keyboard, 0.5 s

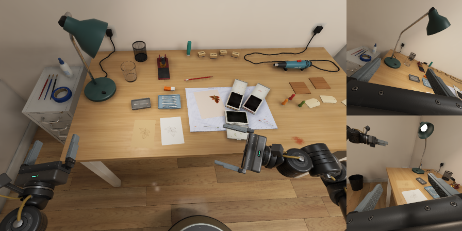R 169 519 227, -95 7 32, 27 -40 88, 110. L -337 471 209, -8 7 99, 98 -19 9, 110. Camera 1489, 1 84 55, 100 -1 0

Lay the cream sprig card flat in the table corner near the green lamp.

R> f7 L> f7
